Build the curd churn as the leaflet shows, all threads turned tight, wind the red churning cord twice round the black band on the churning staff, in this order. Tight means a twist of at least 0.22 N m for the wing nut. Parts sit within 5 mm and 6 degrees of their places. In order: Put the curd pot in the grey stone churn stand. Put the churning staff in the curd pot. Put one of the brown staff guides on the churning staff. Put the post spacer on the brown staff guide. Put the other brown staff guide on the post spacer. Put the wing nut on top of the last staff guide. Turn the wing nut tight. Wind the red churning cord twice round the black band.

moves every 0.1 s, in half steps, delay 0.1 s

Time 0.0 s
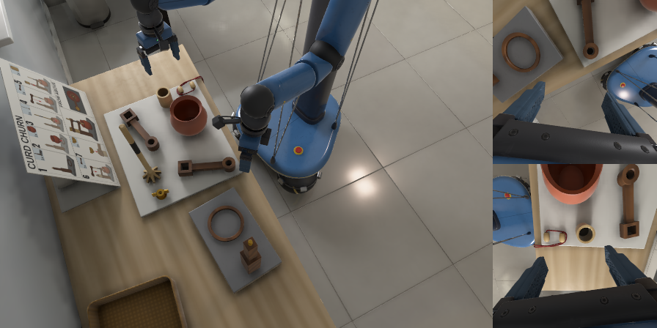C564 R430722446499600491423494436094e481689507 L498722365492600495523507597094e552690425

hold
B501503503
B505511510
B510522520
B514532530
B517541538
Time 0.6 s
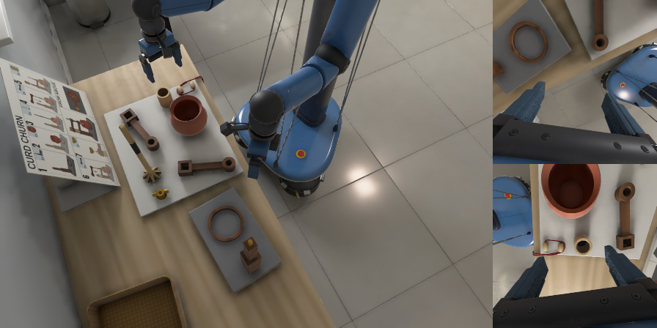C564 R433722435500600490426494433094e483689500 L506721357492599493519508598094e556690420

B519549545
B521554551
B523558554
B523559555
B522558554
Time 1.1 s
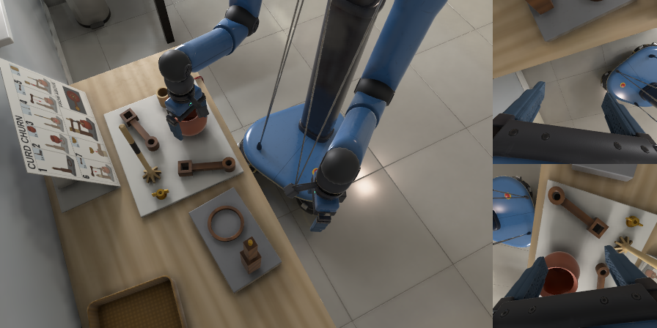C564 R459722383501600491440494420094e494689459 L545722320493600493500507600094e581690394

B521555552
B520550548
R500498504 B518544542
L497496506 B515536534
B511526524
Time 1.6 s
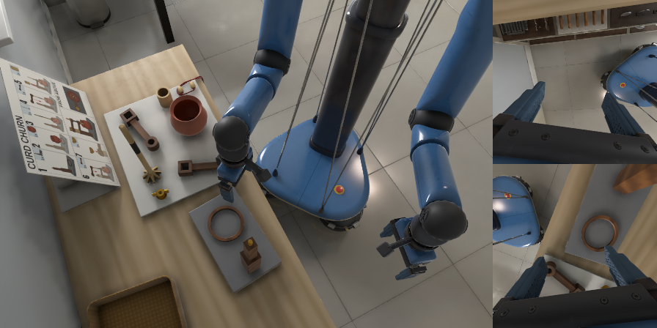C564 R494722339503600492455494411094e514689419 L590722293494600492482507598094e612690372

B507514514
hold
hold
hold
hold
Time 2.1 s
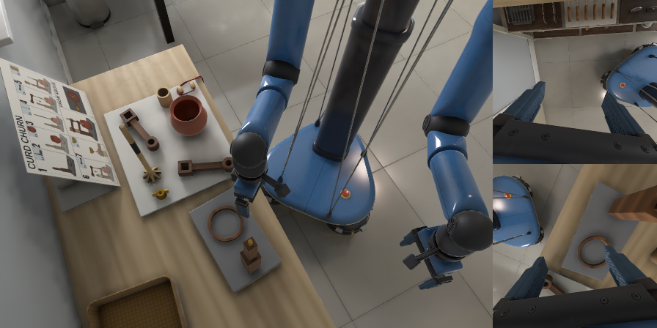C564 R500722333503600492459494409094e520689410 L598722289495600492478507597094e620690367

hold
hold
hold
hold
hold
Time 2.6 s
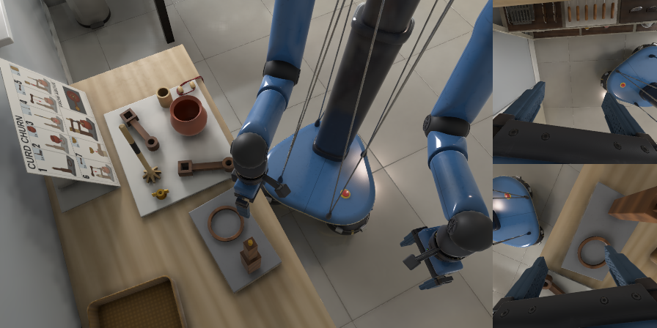C564 R501722332503600492459494409094e520689410 L598722289495600492478507597094e620690367

R491500513498504498500
R484502525497510494493
R470506545495520489500
R456506564491528487487
R446506577489530485500
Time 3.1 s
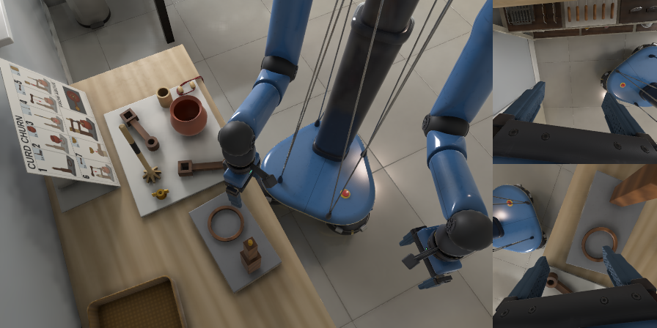C564 R495723340508599488448494415082e519690415 L598722289495600492478507597094e620690367

R442506583487532485494
R440504583487532485500
R440502581487532485494
R440502579485532487500
R440502579485534489494
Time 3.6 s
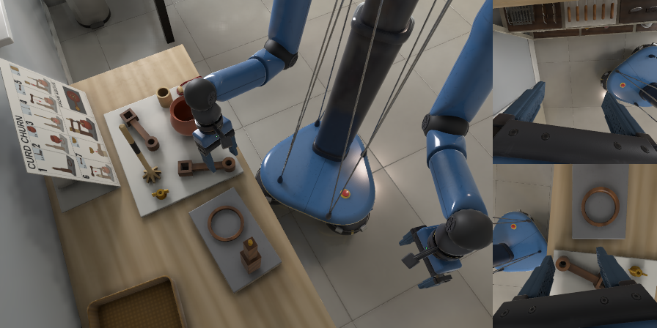C564 R479723362517594471424494435069e522694432 L598722289495600491478507597094e620690367

R438500581485534491500
R436500580483532490494
R436502580483532492500
R434504582485532493494
R436504582482532494500
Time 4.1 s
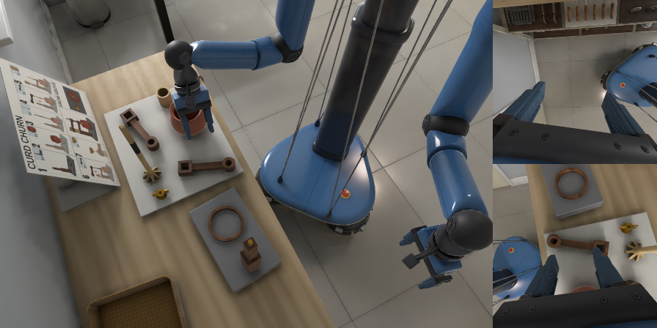C564 R461724385513586451407493464051e526695439 L598722289495600492478507597094e620690367

R436506580482534496495
R436510582482534496500
R436510582482532496495
R438514581484528498500
R445516573486524501500
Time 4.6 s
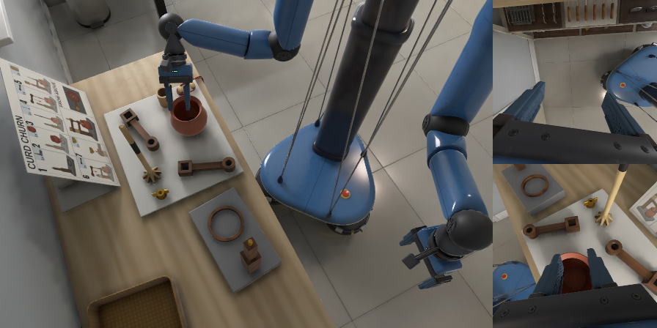C564 R444726408499575434400494496041e524695441 L598722289495600492478507597094e620690367

R461512555490518501500
R475508534496512500500
R489504515
hold
R500500500500500502500
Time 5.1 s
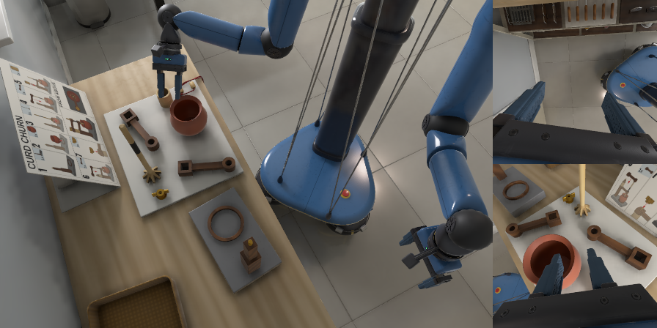C564 R436728419491571430400495508041e519694443 L598722289495600491478507597094e620690367

hold
R500500500500500500500
hold
R501498490
R502500478
R501510468
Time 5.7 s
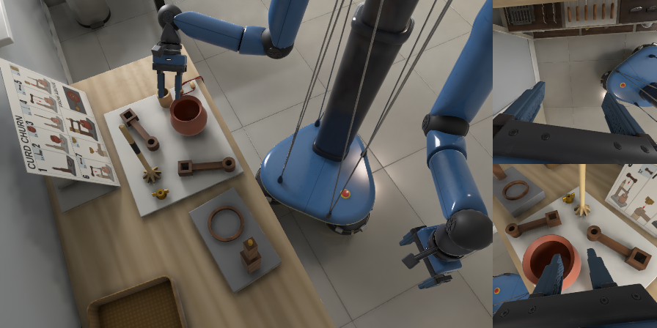C564 R436728418490570430400494508041e520694443 L598722289495600491478507597094e620690367

R501522464
R502536476500500498500
R503544494
R500538502
R500526502
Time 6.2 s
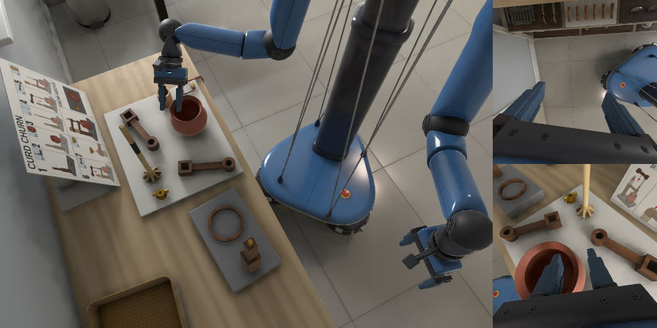C564 R436736411491571430400495508041e521694442 L598722289495600492478507597094e620690367

R500512500
R502504500
hold
R500500500500500500460
hold
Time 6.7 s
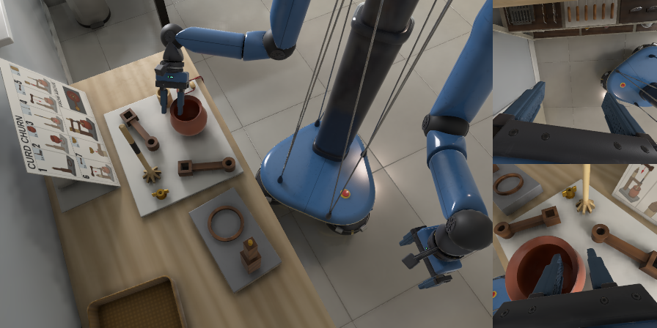C564 R436739411491571430400495508041e521694442 L598722289495600492478507597094e620690367

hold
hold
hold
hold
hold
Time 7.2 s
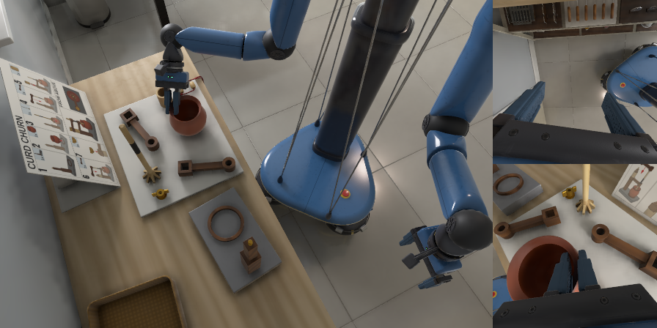C564 R436739411491571430400495508015e521694442 L598722289495600491478507597094e620690367

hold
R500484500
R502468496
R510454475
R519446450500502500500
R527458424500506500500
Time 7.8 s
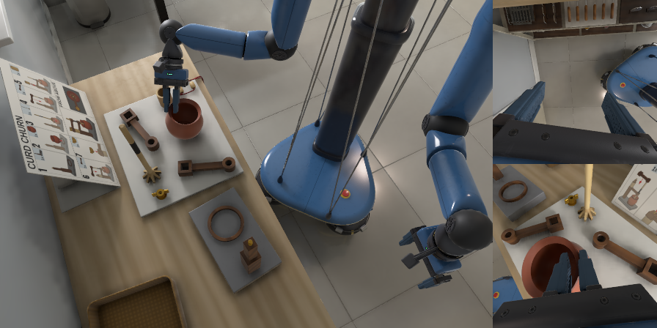C564 R438732407490571430400495508017e522694441 L598722289495600491478507597094e620690367

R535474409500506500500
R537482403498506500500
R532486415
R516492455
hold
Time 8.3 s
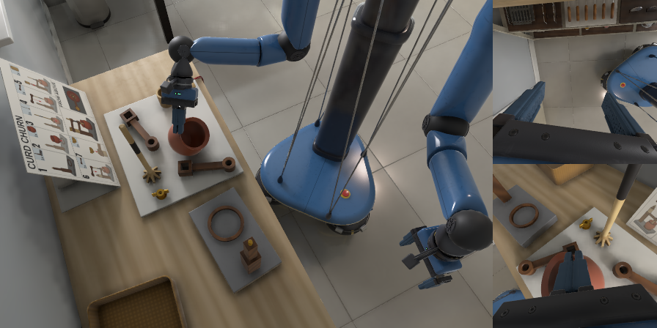C564 R446726384487571431401495513004e531695441 L598722289495600492478507597094e620690367

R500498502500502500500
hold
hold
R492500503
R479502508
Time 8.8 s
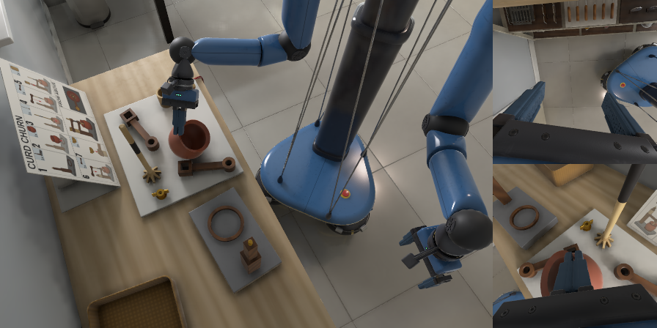C564 R446726384487571431401495514004e532695441 L598722289495600491478507597094e620690367

R467506513
R458510516
R456514516
R458518516
R462520515
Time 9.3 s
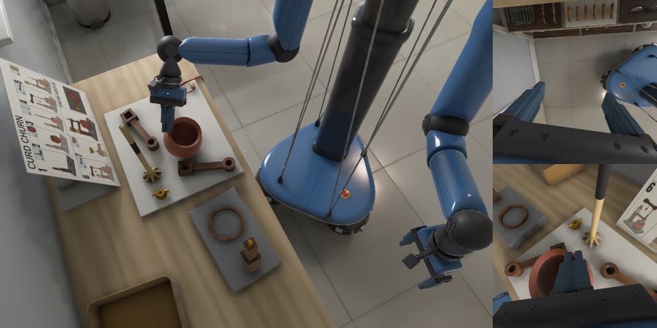C564 R436728388487571431401495514004e523694440 L598722289495600491478507597094e620690367

R469520513
R477516508
R481514506
R487510505
R496508504
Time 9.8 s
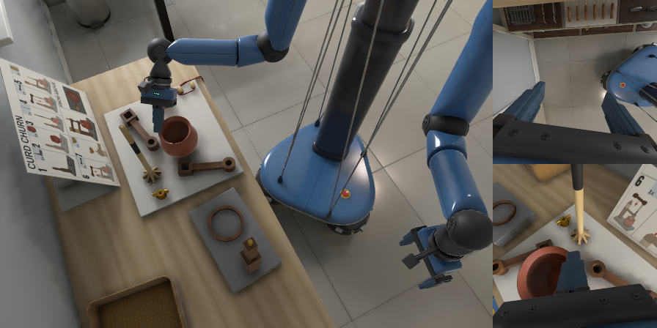C564 R428732390487571431401495514000e516694439 L598722289495600491478507597094e620690367

R500500500500500500500
hold
hold
hold
hold
R500498500500500500540
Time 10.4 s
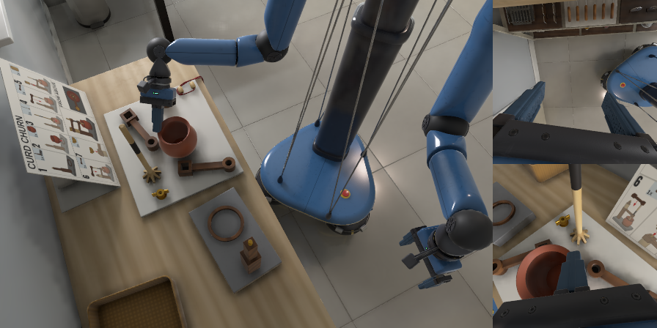C564 R428732391487571430401495514000e516694439 L598722289495600492478507597094e620690367

R500496500
hold
hold
hold
hold
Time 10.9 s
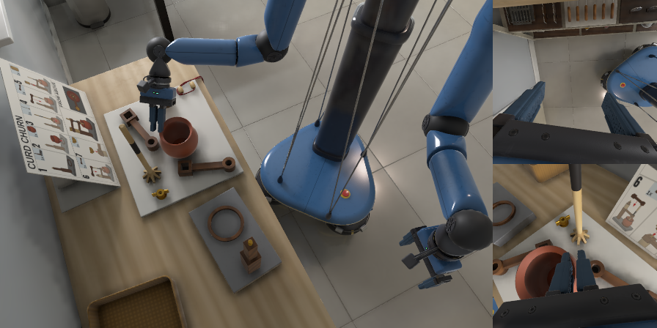C564 R428732391487571430401495514019e516694439 L598722289495600491478507597094e620690367

hold
hold
R502506500
R504514498500498500500
R506526499500494500500
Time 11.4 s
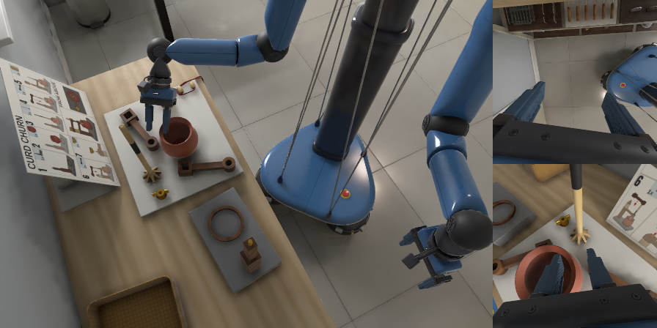C564 R429733390487571430401495513040e516694439 L598722289495600491478507597094e620690367

R506532499502492500500
R506528501502494500500
R504520500500496500500
R502510500
hold
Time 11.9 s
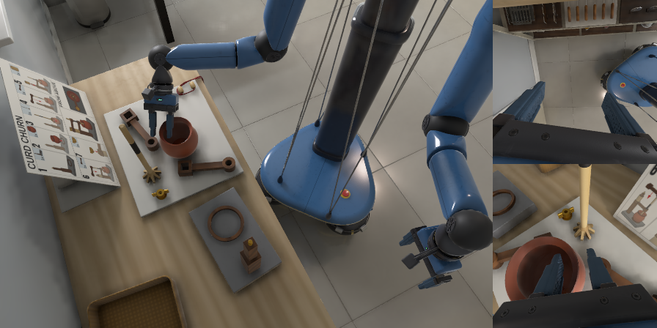C564 R430740390491571430400495508040e515694439 L598722289495600492478507597094e620690367

hold
R500500500500500500460
hold
hold
hold
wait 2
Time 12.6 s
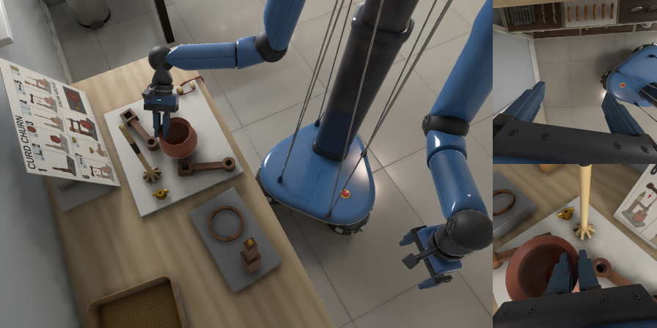C564 R430740390491571430400495508016e515693439 L598722289495600491478507597094e620690367

hold
hold
R500490502
R502480502
R502464500
R502454500
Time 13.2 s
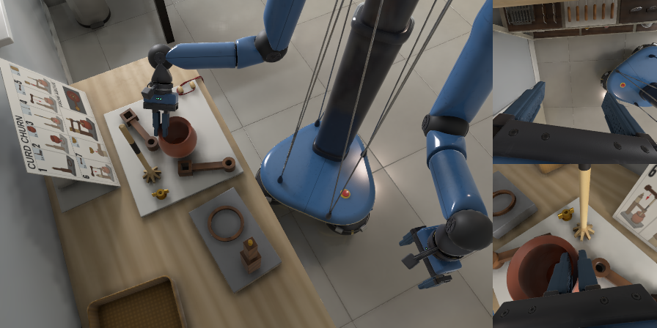C564 R430738390490571430400494508015e515694439 L598722289495600492478507597094e620690367

R500456500
R500470500
R500486500
hold
hold
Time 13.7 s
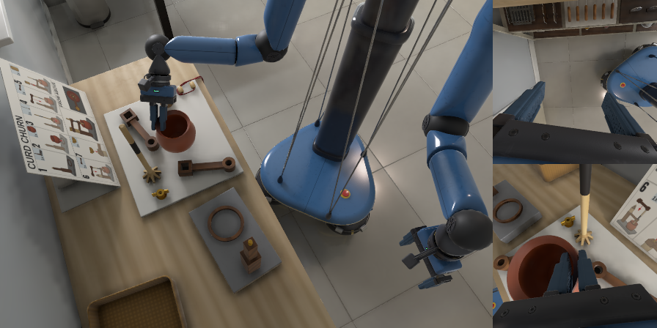C564 R430729390490571430400494508015e515694439 L598722289495600491478507597094e620690367

hold
R509490489
R521484474500502500500
R535478451500504498500
R547474430498504498500
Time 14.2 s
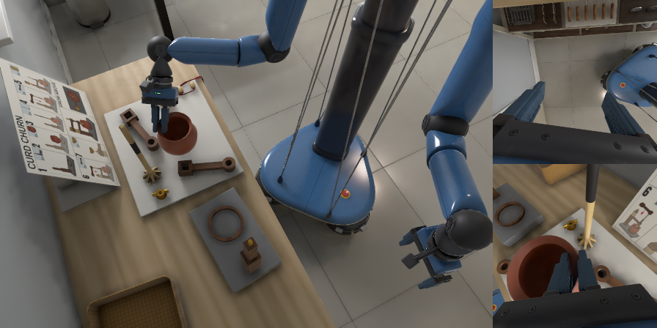C564 R433727386489571431401494509015e517694439 L598722289495600491478507597094e620690367

R556474417498504500500
R558478413498504500500
R559484411498506498500
R559490409498506498500
R557496409498506500500
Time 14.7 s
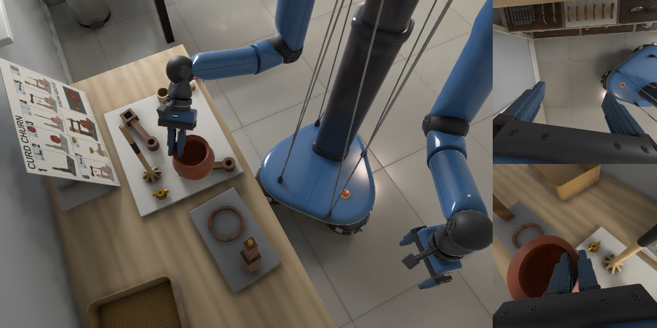C564 R448722362486571431401495515015e526695439 L598722289495600492478507597094e620690367

R555502409498506500500
R555508407498506498500
R553512407498506498500
R551516412498508498500
R546518420498508498500
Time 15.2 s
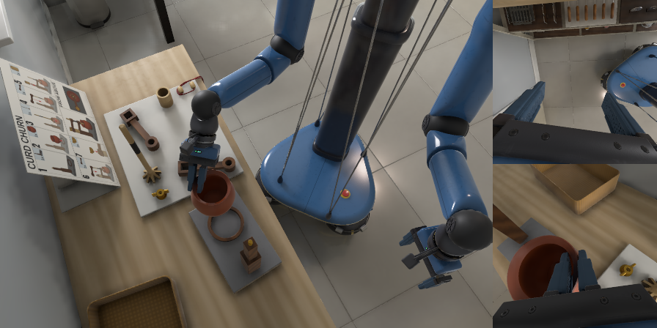C564 R463725336481570431402495521015e526695437 L598722289495600491478507597094e620690367

R534514441498506500500
R522510464
R509504485
hold
R500498502
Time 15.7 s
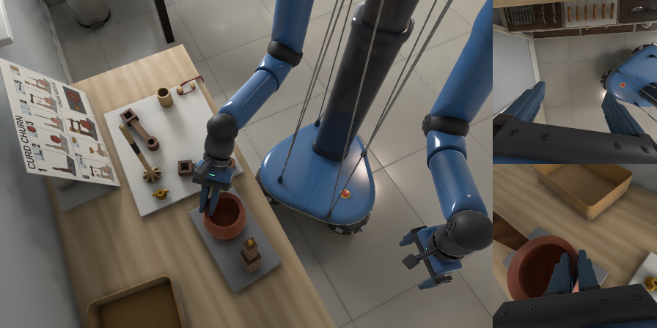C564 R470728325479570431403495525015e524694433 L598722289495600492478507597094e620690367

hold
R500500500
R500508500
R498516502498500498500
R498524504
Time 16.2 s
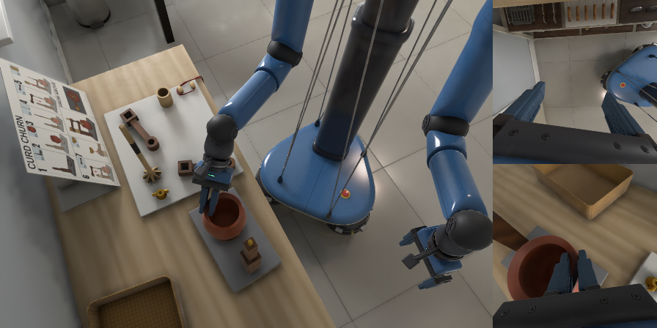C564 R470730324479570431403495525015e524694432 L598722289495600492478507597094e620690367

R500528504
R502522502
R502514500500500500521
R502508500
hold
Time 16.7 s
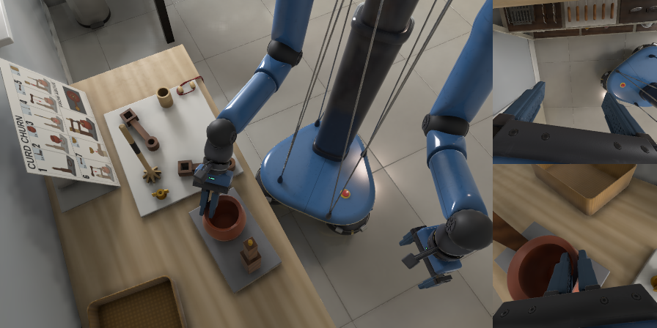C564 R469735325479569431403496525015e524694433 L598722289495600491479507597094e620690367

hold
hold
hold
hold
hold
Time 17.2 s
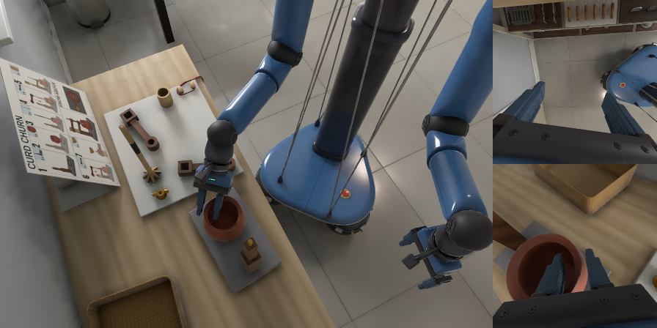C564 R469736325479569431403496525036e525694433 L598722289495600492478507597094e620690367

hold
R500484500
R498468500
R498442502
R493422505
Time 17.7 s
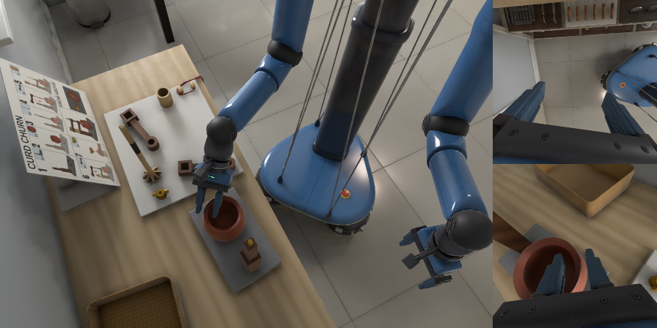C564 R469731325479569431403496525036e525694433 L598722289495600492478507597094e620690367

R474420524
R454426544500498498500
R445430551
R443432551500498498503
R443432551
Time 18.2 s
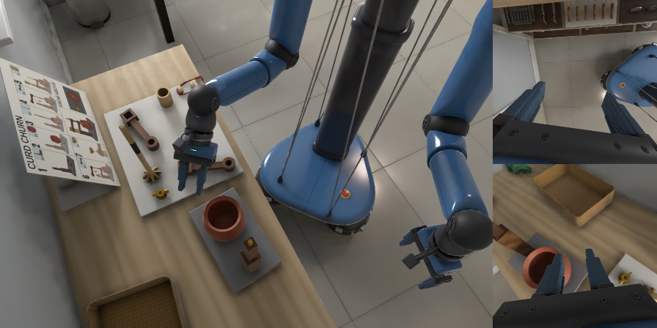C564 R459710335481569431403497524036e522694432 L598722289495600492478507597094e620690367

R445430551500498498500
R445430551
R441430551502498500500
R439434550502498498500
R439436552
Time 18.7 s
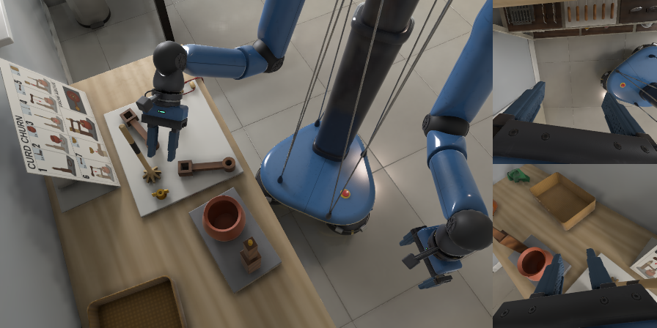C564 R444690349483570431402498522039e512692428 L598722289495600492478507597094e620690367

R436444556500498498500
R434454560500498498503
R434472562502498498500
R438492558
R456504544
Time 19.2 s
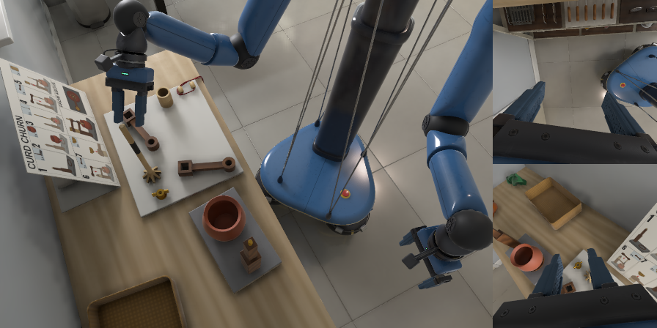C564 R426679365486571431402500520042e495687427 L598722289495600492478507597094e620690367

R473508528
R489506511500500500500
hold
hold
R500498500
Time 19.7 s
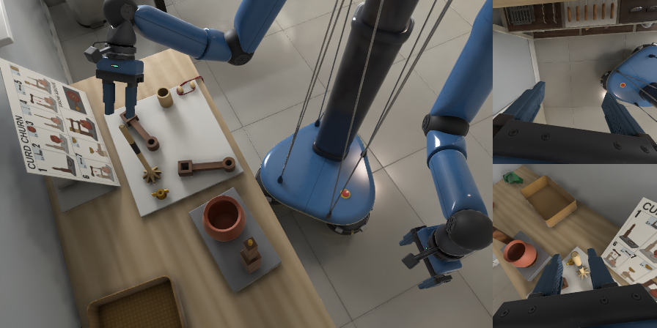C564 R420680370486571431402500520042e491685429 L598722289495600492478507597094e620690367

hold
hold
R500508496
R501522490
R498540480
R496554476
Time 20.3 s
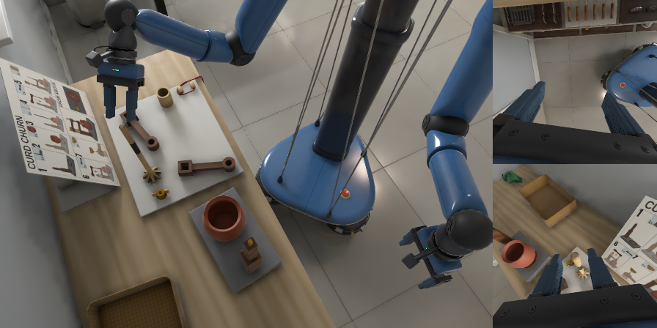C564 R420683369486571431402500520042e492686429 L598722289495600491478507597094e620690367

R498558482
R499552492
R500540500
R502526502
R502512502
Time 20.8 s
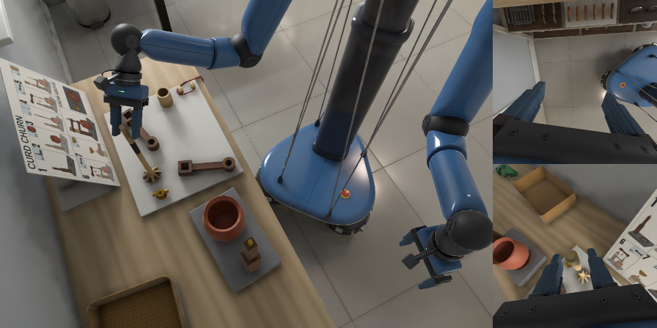C564 R420697365486571431402500520042e497688429 L598722289495600492478507597094e620690367

R500504500
hold
R500498500500500500460
R500498500500500500460
R500500500500500500460
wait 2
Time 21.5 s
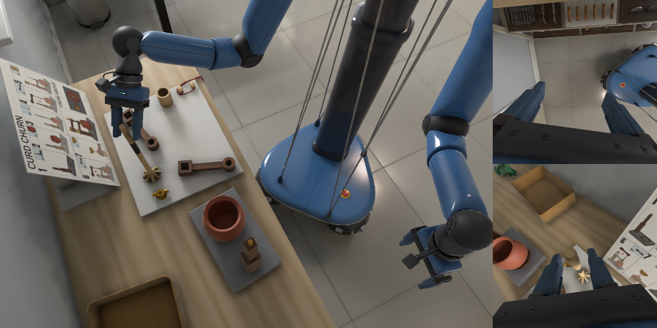C564 R420698365486571431402500520042e498688430 L598722289495600492478507597094e620690367

hold
R500498502500500500460
hold
hold
hold
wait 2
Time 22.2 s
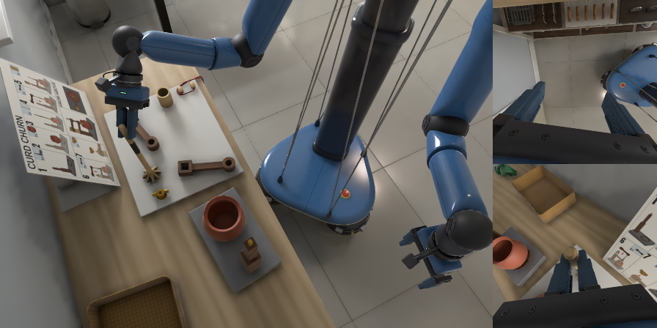C564 R420698365486571431402500520015e498688430 L598722289495600492478507597094e620690367

R502484500
R504466496
R515444485500498500500
R531428473500496500500
R548426456500494500500
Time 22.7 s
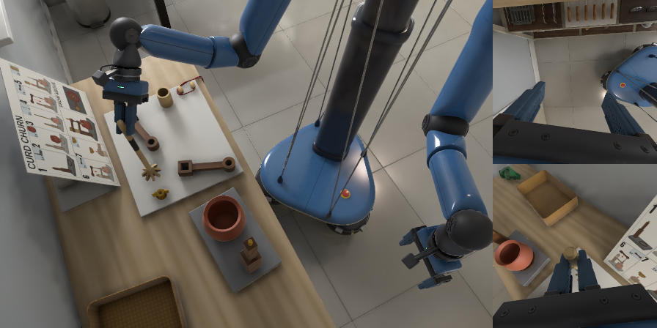C564 R422689363486571431402500519015e496687428 L598722289495600491478507597094e620690367

R561434446500494500500
R568438440498494500500
R570442438498492500500
R574446441500492500500
R576450443500494500500
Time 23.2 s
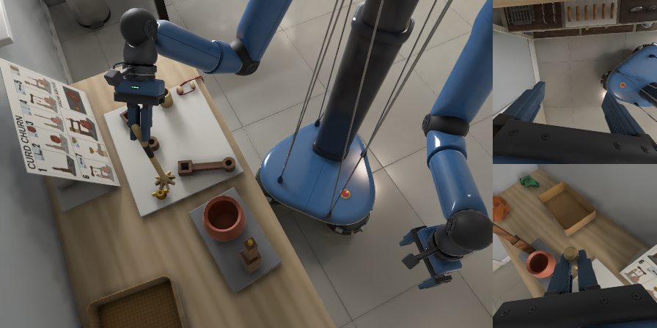C564 R440671348490571430401500513015e495685420 L598722289495600492478507597094e620690367

R580456443500494500500
R586460444498492500500
R589468446498492500500
R591478448500492500500
R591490452500492500500
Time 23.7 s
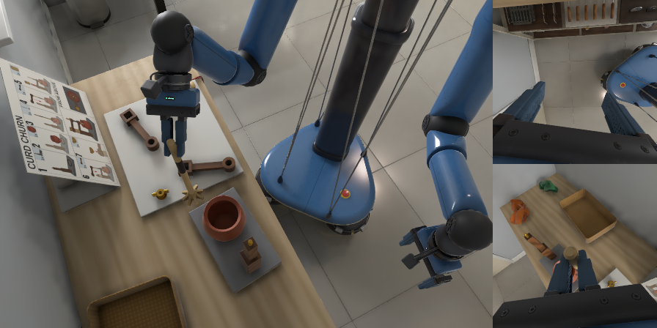C564 R463661332495571430400499507015e498683409 L598722289495600491478507597094e620690367

R584498460500494498500
R563504472500496498500
R540506484
R519504494498498500500
R504500498
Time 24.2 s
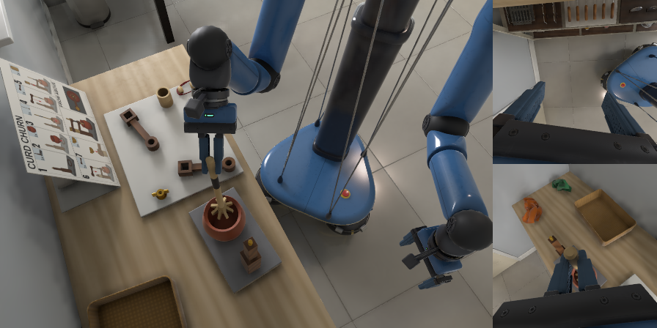C564 R481661323498571430400500503015e507684404 L598722289495600492478507597094e620690367

hold
hold
R500512502
R500526502
R500542502
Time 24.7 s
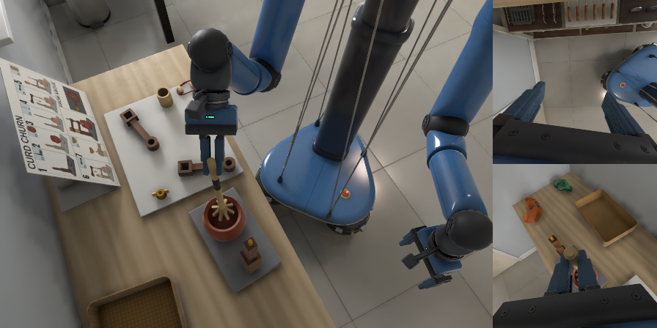C564 R481663323498571429400500503015e507685405 L598722289495600492478507597094e620690367

R500552502502500502500
R500560502
R500562502500500500500
R500560502
R500560502
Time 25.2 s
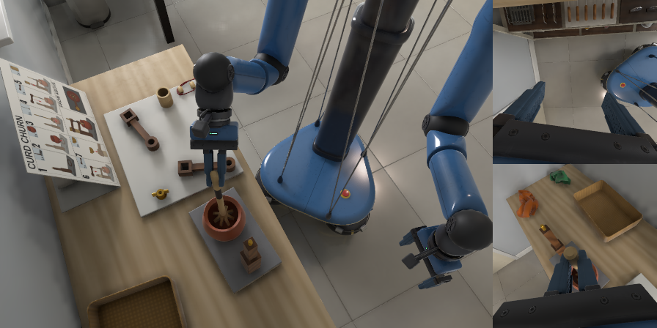C564 R481679324498571430400499503015e513689415 L598722289495600492478507597094e620690367

R500558502
R500550502
R500534500
R500520500500500500523
R500506500
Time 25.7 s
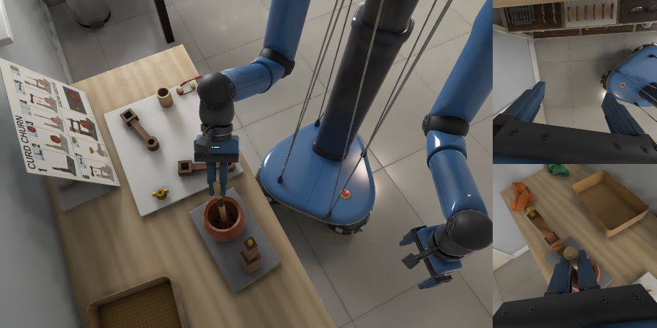C564 R481692324498571430400499503015e518692422 L598722289495600491478507597094e620690367

hold
hold
hold
hold
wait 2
R501490512
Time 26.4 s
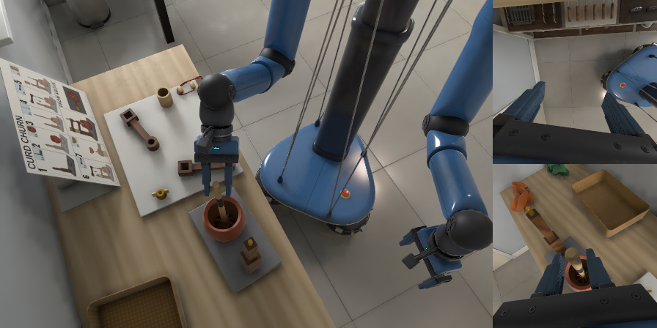C564 R481692324498571430400499503038e518692423 L598722289495600492478507597094e620690367

R500478524500498500500
R492466541502490500500
R477468552508480501503
R454506536516462502500
R438550514522442502504
